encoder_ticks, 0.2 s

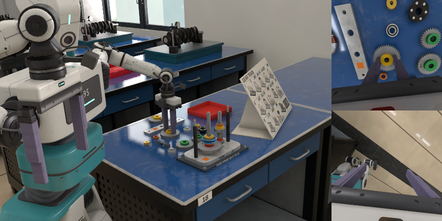R joints -3 121 33 101 -52 108 -153, 333 -384 398, 0 0 -100, 0 -100 0, 128. L joints 79 119 -103 104 -90 67 46, 177 614 26, 0 0 -100, 88 -47 0, 39. Torso joints 357. Base. Camera 769 -944 731, -34 88 -34, 94 34 -6
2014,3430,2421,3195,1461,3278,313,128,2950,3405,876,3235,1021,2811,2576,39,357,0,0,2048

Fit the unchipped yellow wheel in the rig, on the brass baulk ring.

2015,3427,2419,3196,1459,3279,312,128,2943,3422,925,3251,1032,2852,2576,29,357,0,0,2048
